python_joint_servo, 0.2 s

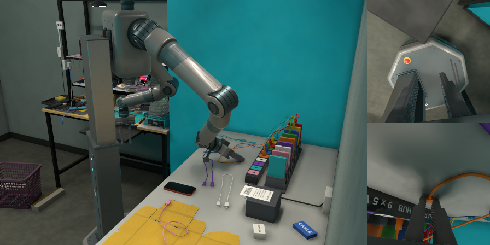R joints 42 53 -114 104 -37 -63 -54, 505 -341 837, 83 0 -56, 0 100 0, 12. L joints 40 -11 143 112 152 81 124, 85 328 736, -4 -23 -97, 99 -16 0, 40. Torso joints 938. Base. Camera -392 -1644 1605, 38 86 -35, 91 -41 0
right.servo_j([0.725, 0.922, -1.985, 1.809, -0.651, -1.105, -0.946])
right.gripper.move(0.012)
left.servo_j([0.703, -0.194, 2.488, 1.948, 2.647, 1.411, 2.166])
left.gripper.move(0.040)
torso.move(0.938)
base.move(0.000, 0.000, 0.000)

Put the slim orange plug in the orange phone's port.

right.servo_j([0.723, 0.920, -1.985, 1.808, -0.651, -1.104, -0.945])
right.gripper.move(0.000)
